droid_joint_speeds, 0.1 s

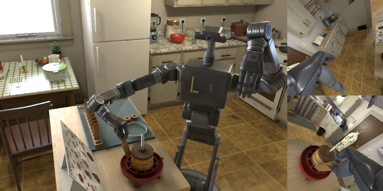R joints 73 41 -51 49 115 -92 -85, 567 -290 213, 11 27 -96, -1 96 27, 3, tips 15 39 124, 23 56 126, 6 56 125, -10 43 56, -22 42 51. L joints 118 23 -52 57 62 -113 26, 531 214 590, 0 0 -100, -100 0 0, 96, tips 15 12 123, 21 -106 124, 4 -106 125, -13 -107 122, -28 -104 102. Torso joints 363. Base. Camera 1484 210 999, -82 -35 -46, -40 91 3

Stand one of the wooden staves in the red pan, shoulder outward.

[-0.09, -0.13, 0.09, -0.34, 0.16, -0.18, -0.32, 1.00, 0.000, 0.000, 0.000, 0.000, 0.000, 0.000, 0.000, 0.000, 0.000, 0.000, 0.000, 0.000, 0.000, 0.000, 0.000, 0.00, 0.00, 0.00, -0.01, 0.00, 0.00, 0.00, 0.00, 0.000, 0.000, 0.000, 0.000, 0.000, 0.000, 0.000, 0.000, 0.000, 0.000, 0.000, 0.000, 0.000, 0.000, 0.000, 0.000, 0.000, 0.000, 0.00]
